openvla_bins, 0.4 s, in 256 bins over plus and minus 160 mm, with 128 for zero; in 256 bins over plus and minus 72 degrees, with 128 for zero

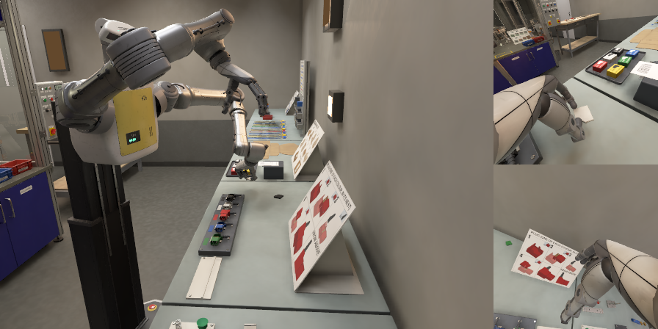R -8 -167 1010, 2 95 30, 95 7 -31, 104, tips 9 -10 133, 25 112 135, 7 113 135, -11 113 131. L 12 73 1658, 26 76 59, 84 12 -53, 11, tips 17 -32 122, 19 -70 124, 7 -48 69, -11 -45 61. Base. Camera 1475, -3 -95 -30

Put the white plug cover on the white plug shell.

129 128 128 128 128 128 255 128 128 128 128 128 128 128 128 128 128 128 128 132 147 47 127 112 118 0 128 128 128 128 128 128 128 128 128 128 126 127 128 128 128
